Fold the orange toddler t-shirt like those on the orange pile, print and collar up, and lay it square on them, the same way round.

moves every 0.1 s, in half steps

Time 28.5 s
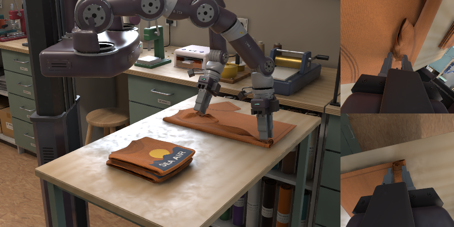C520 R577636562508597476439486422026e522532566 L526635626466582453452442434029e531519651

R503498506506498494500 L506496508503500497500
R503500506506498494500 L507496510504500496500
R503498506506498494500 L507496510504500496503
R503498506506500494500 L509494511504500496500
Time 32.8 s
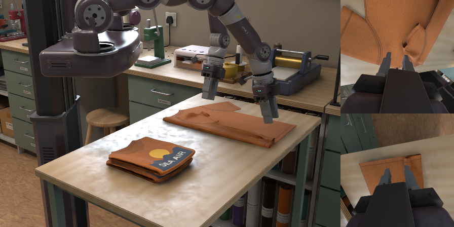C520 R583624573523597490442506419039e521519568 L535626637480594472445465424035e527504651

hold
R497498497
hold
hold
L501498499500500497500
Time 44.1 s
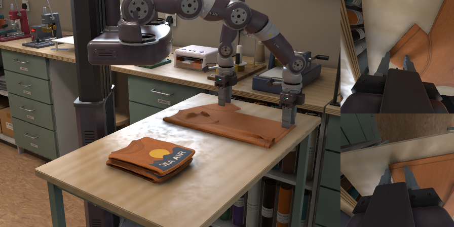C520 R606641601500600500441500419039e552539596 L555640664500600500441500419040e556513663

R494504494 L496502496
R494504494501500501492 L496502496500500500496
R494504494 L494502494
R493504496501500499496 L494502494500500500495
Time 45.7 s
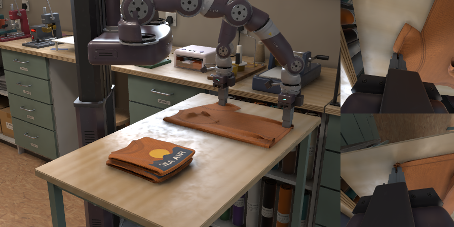C520 R604641598500600500441500419004e552536594 L553640661500600500441500419005e555512660

L497502500
hold
R496504499500500500490 L497502500500500500490
hold
hold
L497504500
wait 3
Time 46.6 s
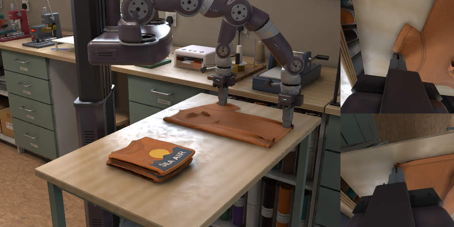C520 R604641598501600500441501419003e552536594 L553640661500600499441500419005e555512660

R494502497 L497496497501500501500
R494500497499500501500 L497488497
R494496497 L494482497
R496494499 L494478497
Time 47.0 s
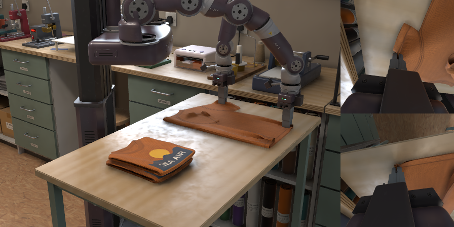C520 R603640598500600500441500419003e552535594 L553637660500600500441500419004e554510659

R496492499 L496476496
R497490497501500501500 L494476494
R496488496 L494476494
R496490496 L493474493
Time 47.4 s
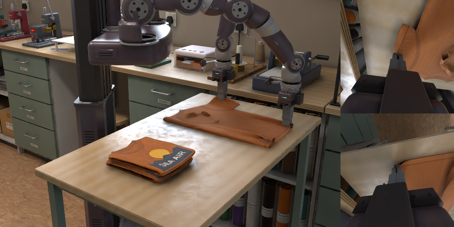C520 R603639597499600500441500419003e553533593 L552632659500600500441500419004e552505658

R494490497 L491472492
R494490497 L490472490
R496488496501500499500 L487472488501500501500
R494490494 L487470485
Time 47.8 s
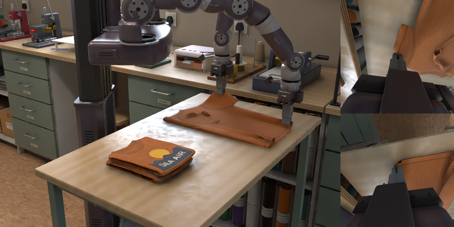C520 R602637597500600501441501419003e552531593 L550626657500600501441500419004e549499656

R493490493503500497500 L484470482
R493490493503500497500 L484472479
R493490493503500497500 L481472476
R491492492503500497500 L480474478
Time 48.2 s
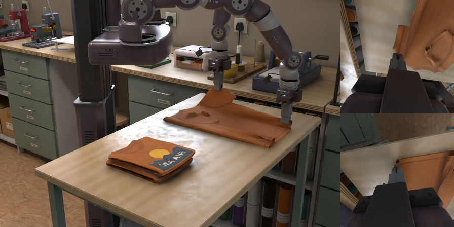C520 R601635595502600503441503419003e552527591 L547620652500600501441500419004e544493652

R493492493504500496500 L478478477
R493492493506500497500 L480480475
R494492492506500497500 L477482472
R491494492506500497500 L475482471
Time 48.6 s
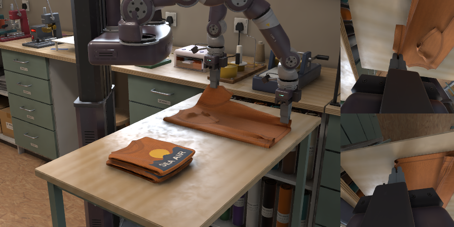C520 R600634593504600507441508419003e552524589 L542616646500600501441500419004e539489647

R491492492506500494500 L474482470
R490494490506500494500 L474484467
R491494492506500494500 L474488467
R494496492507500496500 L474492470
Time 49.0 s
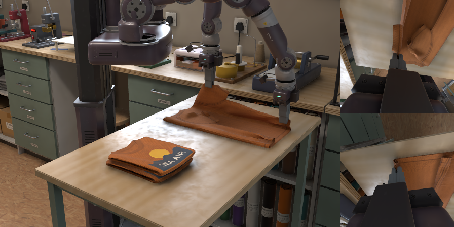C520 R598633591508599511442513420003e551521586 L537613639500600501441500419004e532486641

R494498494507500496500 L477496472
R494500494506500494500 L478500471
R494498494506500494500 L478504471
R494498494507500496500 L478506474
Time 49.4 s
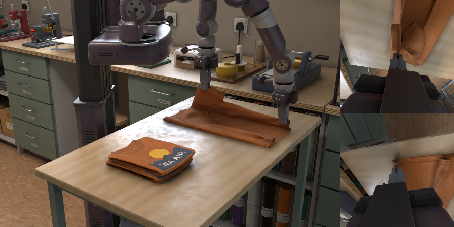C520 R598633590511598515442519420003e550520583 L533614632499600501441500419004e528487636

R493500496507500496500 L478506474
R494500497506500494500 L480506475
R497500497506500494500 L481508476
R494500497507500496500 L482508478
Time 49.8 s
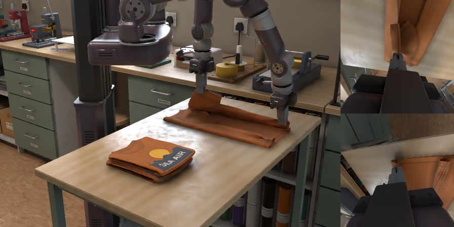C520 R597634589515597521443525422003e549520581 L528616626499600501441500419004e524489630

R494500497507500496500 L483510481
R497500497504500496500 L484510482
R499500499504500496500 L485512483
R496500499504500496500 L485514483
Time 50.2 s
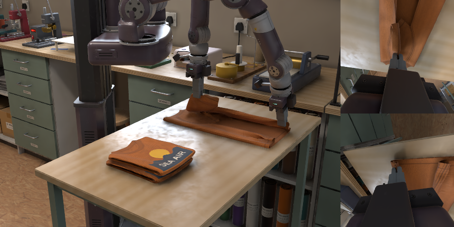C520 R596634588517595525444530423003e548520578 L525619622499600501441500419004e521491626

R496500499506500497500 L486514486
R496500499506500497500 L487514488
R497502500504500496500 L488516489
R499502499504500496500 L490518490
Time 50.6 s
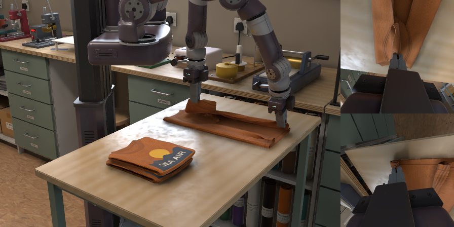C520 R596635587520594528445534424003e547521577 L522623618499600501441500419004e519495623

R497500500504500496500 L490518490
R497500500504500496500 L488518492
R496500499504502496500 L490520493
R496502499504502496500 L491520492
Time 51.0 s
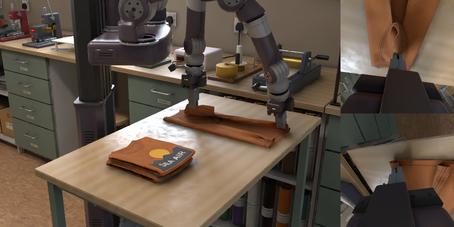C520 R595635587522592531445538426003e546522575 L521627616499600501441500419004e518499619

R497502500503500497500 L491520495
R499502499503500497500 L491520495
R497502500504500498500 L493520496
R499500501503500497500 L494516497
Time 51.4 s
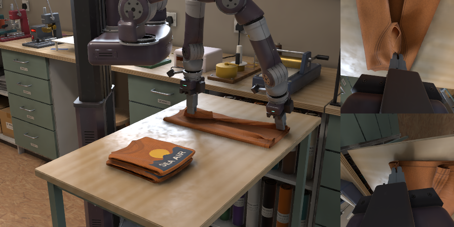C520 R595636586524591534446541426003e545524574 L519632614499600501441500419004e517504617

R499498501503500497500 L496510499
hold
hold
R499498501
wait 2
R499498504 L499498504
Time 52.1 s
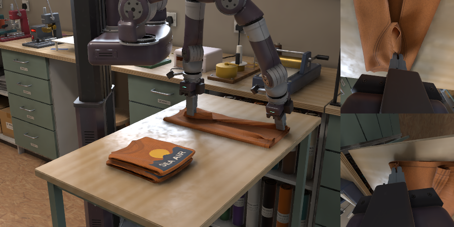C520 R595636586524591534446542427003e545524573 L519633614499600501441500419004e517505616

hold
hold
R500498503
hold
R499498501
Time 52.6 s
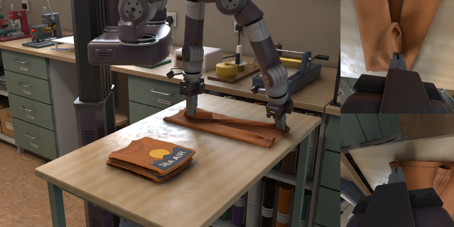C520 R595636587524591534446542427003e545524574 L519633614499600501441500419004e517505616

L500496506
R499496501 L502488507
R499494501 L503482511
R499492501499500499500 L505480515
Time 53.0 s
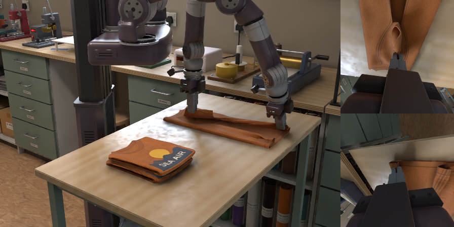C520 R595636587524591534446542427003e545524574 L520630616499600500441500419004e518503618

R499492501 L507478515499502499500
R499494501 L509476517
R499494501 L510474518
L510474521
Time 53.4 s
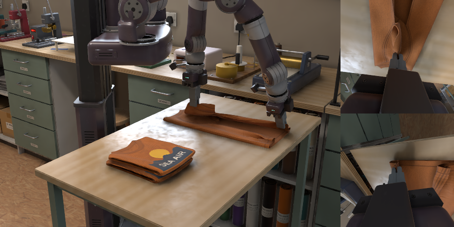C520 R595635587525591534447542427003e545523574 L522625619500600500441500419004e519498621

R499496501 L515474522
R497496500 L518474525
L519474529
R497496500 L519476529
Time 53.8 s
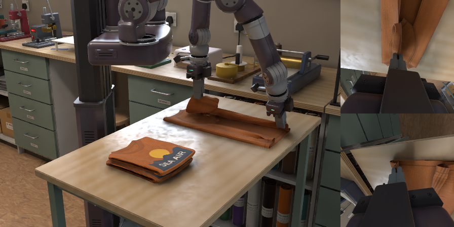C520 R595635586525591534447542427003e545522573 L526620625500600500441500420004e523493627

L519482529
L518488528
R497496500 L516492524
L515496522
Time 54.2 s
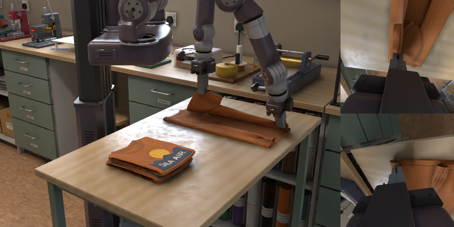C520 R595634586525591534447542427003e545522573 L530617630500600500441500420004e526490632

L512500520
L510500518
L509500517
L509500514
